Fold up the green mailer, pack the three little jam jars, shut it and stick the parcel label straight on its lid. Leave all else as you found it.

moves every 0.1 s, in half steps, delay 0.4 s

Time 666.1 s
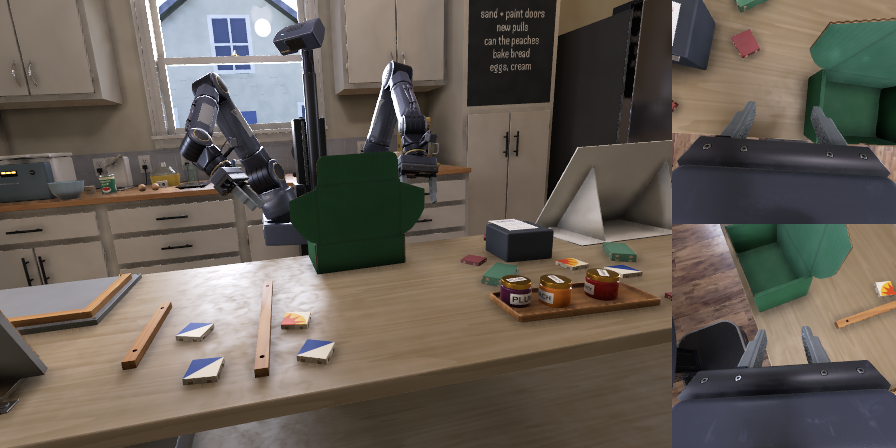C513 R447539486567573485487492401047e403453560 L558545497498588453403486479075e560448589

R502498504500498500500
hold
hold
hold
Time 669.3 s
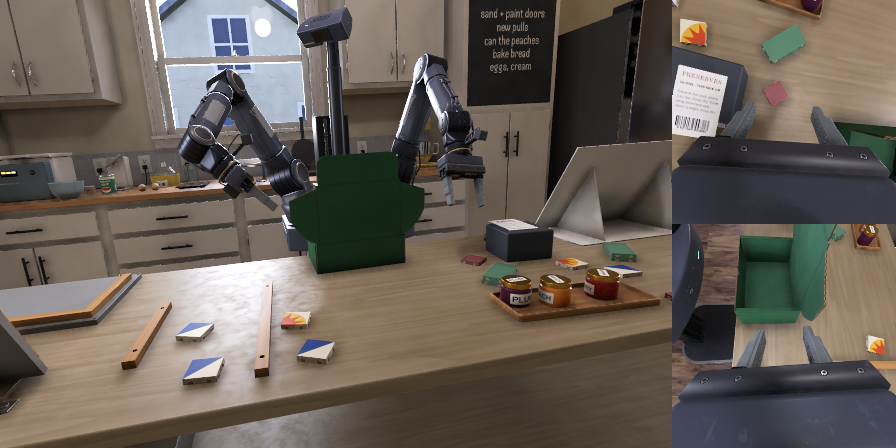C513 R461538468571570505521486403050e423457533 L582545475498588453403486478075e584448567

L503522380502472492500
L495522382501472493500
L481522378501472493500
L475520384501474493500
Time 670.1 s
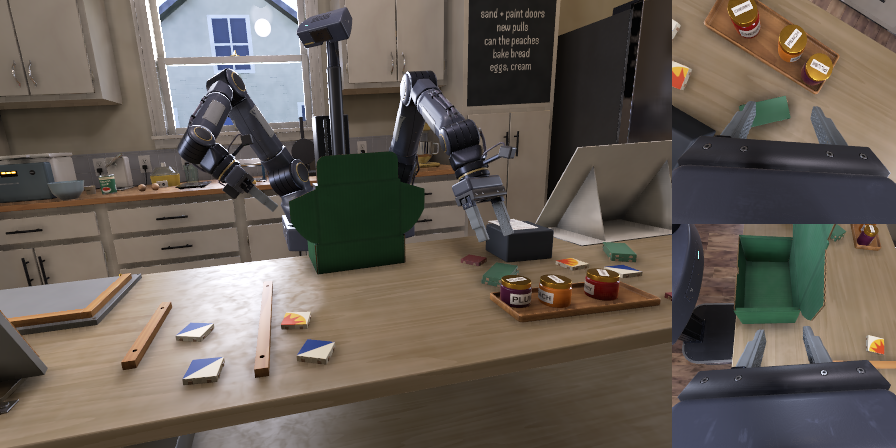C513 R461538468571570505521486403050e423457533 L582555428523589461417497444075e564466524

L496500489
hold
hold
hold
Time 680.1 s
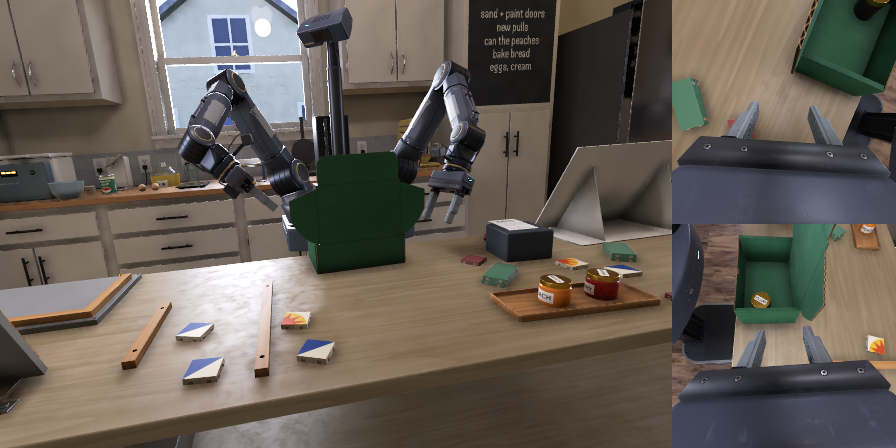C513 R462538468571570505521486403050e423457533 L565555475460588475447499585067e597458554

L559504379497444499503
L561506378497444499500
L559504379497444499500
L557504387500448500500
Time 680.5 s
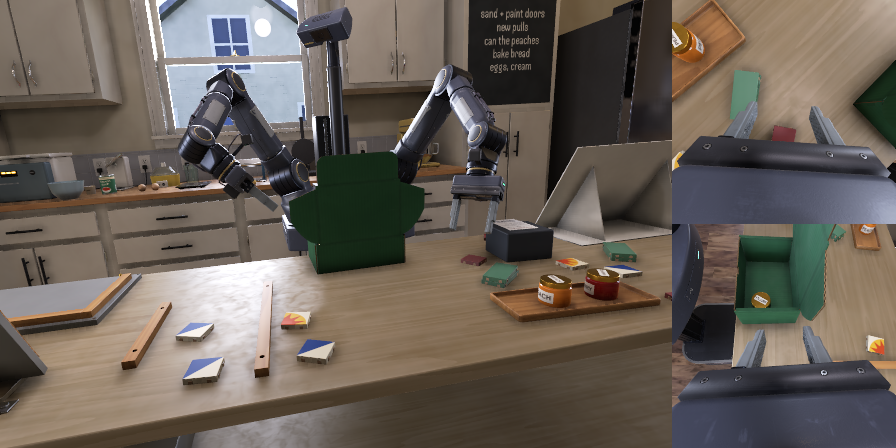C513 R462538468571570505521486403050e423457533 L578556450473589462418499558071e593464539

L554504393498450501500
L538502423497464499500
L514500467
L502496495499496498500
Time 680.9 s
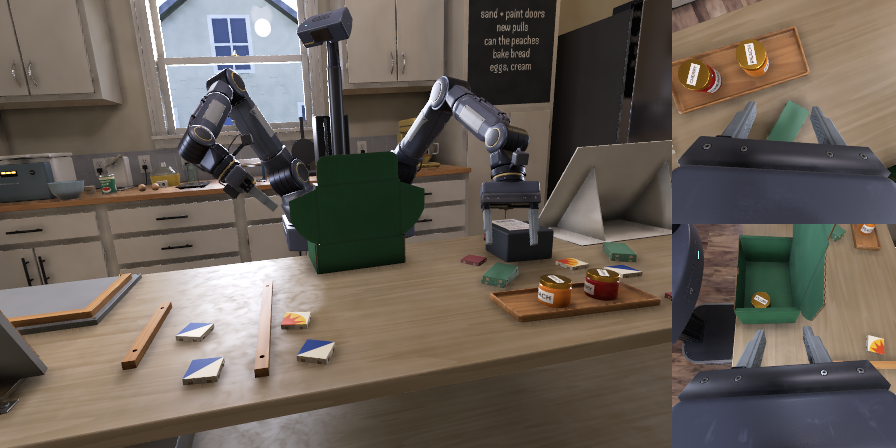C513 R462538468571570505521486403050e423457533 L590558425490589455402500522074e585474523

hold
hold
hold
hold
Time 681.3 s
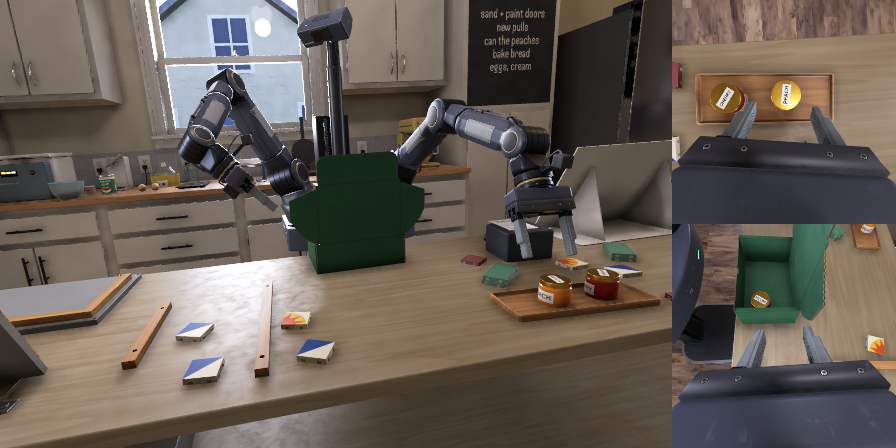C513 R462538468571570505521486403050e423457533 L598559409501588453400500498074e580488511

hold
L499500503
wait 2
L501518493
L501538481
L503550476
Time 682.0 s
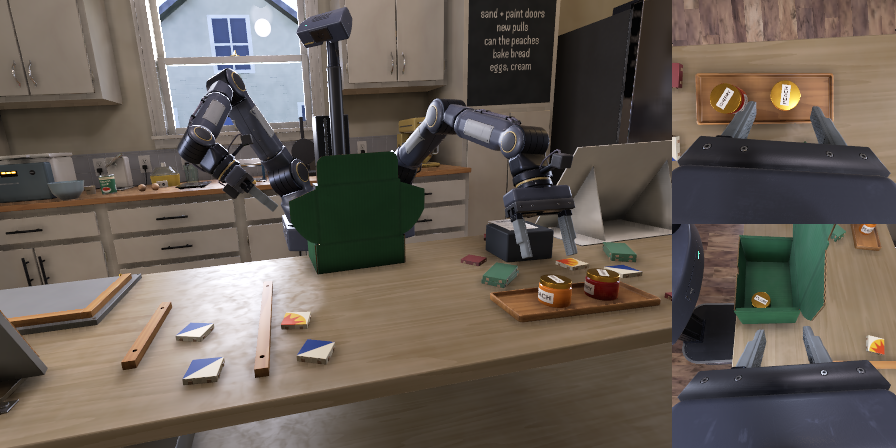C513 R461538468571570505521486403050e423457533 L598559409501588453400500497074e580488511

L502550474
L501546477
L500546479
L500528488
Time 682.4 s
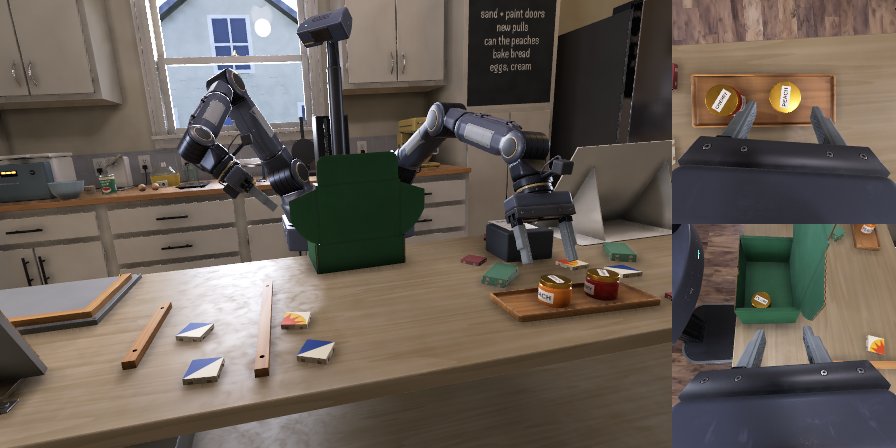C513 R461538468571570505521486403050e423457533 L598562407501588453400500497074e580492509

L503510496
hold
L499498503498500501460
L499498503498500501460
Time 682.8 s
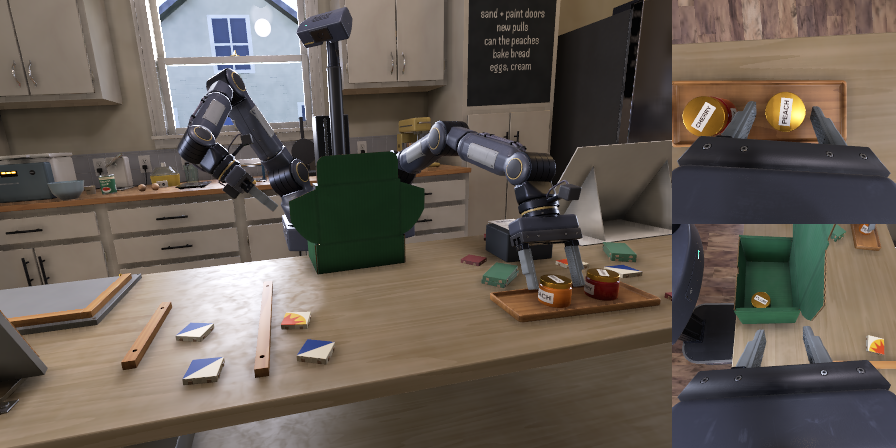C513 R461538468571570505521486403050e423457533 L598573402501589454400500497074e580504504

L499498503500500500460
hold
L502498504500500500460
L502498504500500500460
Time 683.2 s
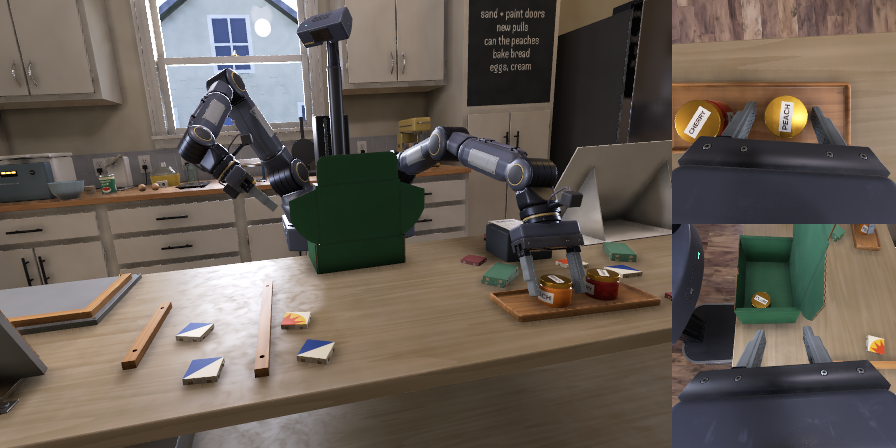C513 R461538468571570505521486403050e423457533 L598574401501588453400500497074e580506503

L502498504500500500490
L499498503500500500490
L499498503500500500490
hold
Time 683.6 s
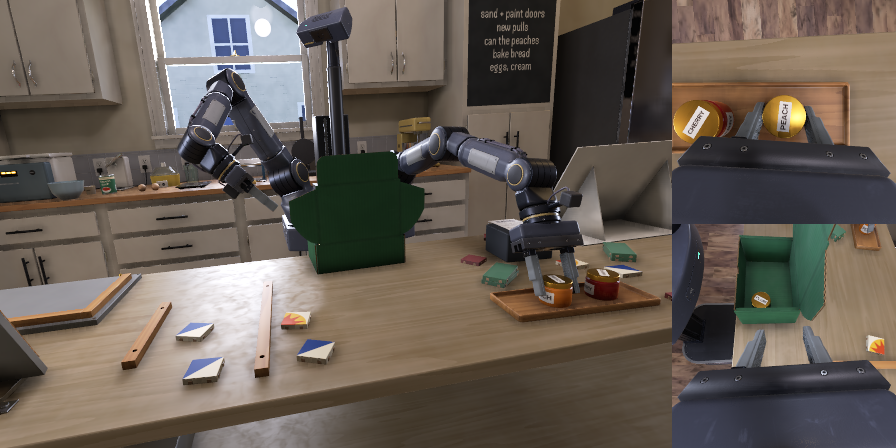C513 R461538468571570505521486403050e423457533 L598574401501588453400500497051e580506503

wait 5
L501476502
L501450506
L497416524
L490400549
L478406576500508500500
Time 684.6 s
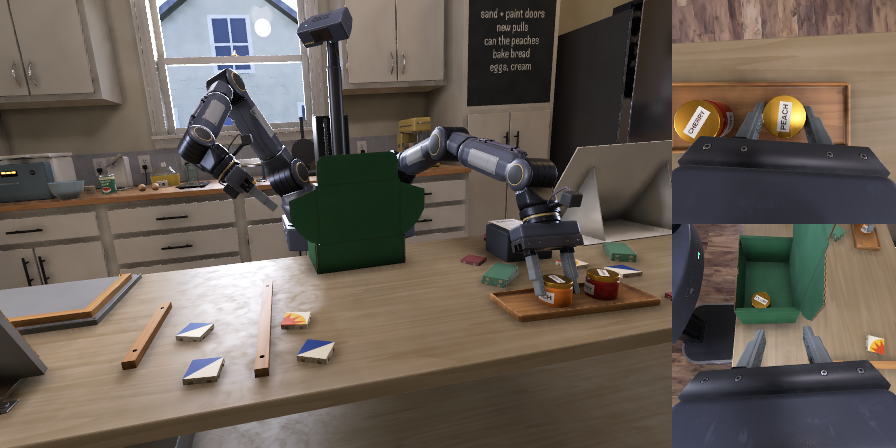C513 R461538468571570505521486403050e423457533 L598574401501588453400500497051e580506503

L468428600500518500500
L455460613500532500500
L445482621500544500500
L438498625501552502500
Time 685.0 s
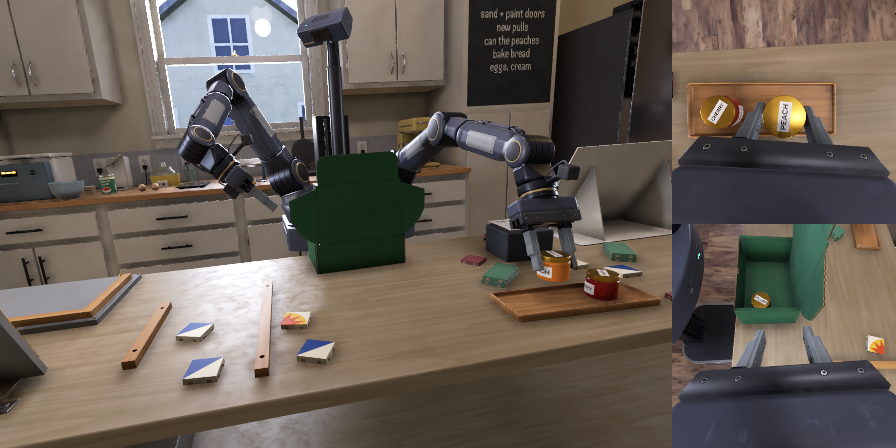C513 R461538468571570505521486403050e423457533 L597560405501588453400500497051e579493508

L438500625503552501500
L435502627502554499500
L436500626500554500500
L437502627501554502500e522470574
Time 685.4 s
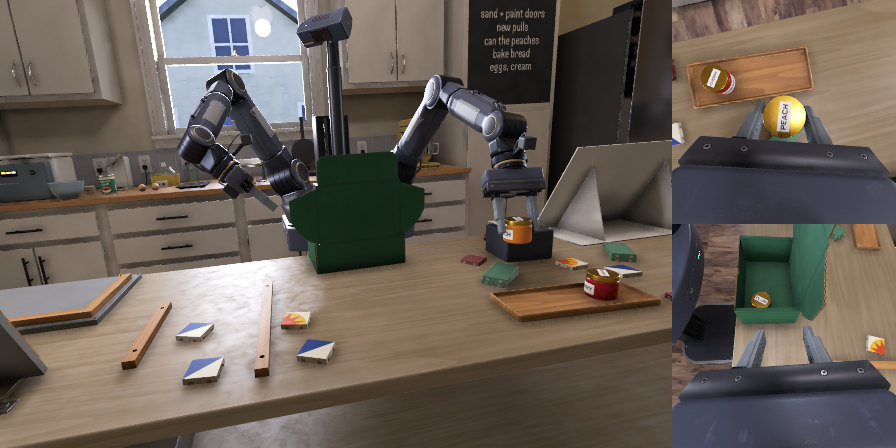C513 R461538468571570505521486403050e423457533 L589550427492588453402501518051e583469527

L437500627501556502500
L437500627503554501500
L439500627502554499500
L435500624500554500500
